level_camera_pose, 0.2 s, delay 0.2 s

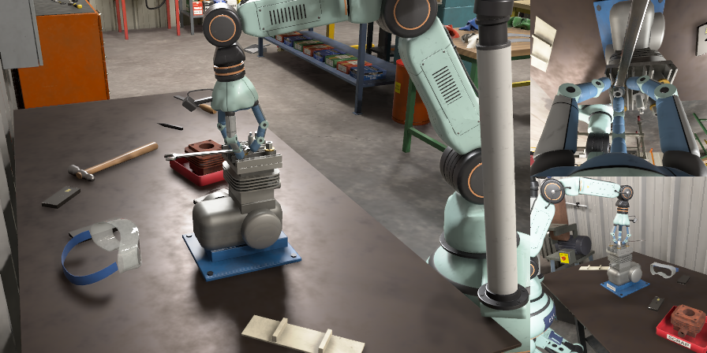R -48 452 1145, 14 99 1, 24 -4 97, 28, tips 0 -22 146, 19 11 147, -19 11 147. Base. Camera 711, 0 41 91, 100 0 0
R488613536514599501524496597028t500500500i500500500m500500500 B500500500

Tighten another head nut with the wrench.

R488613536514599501524496597014t500503500i493496500m508496500
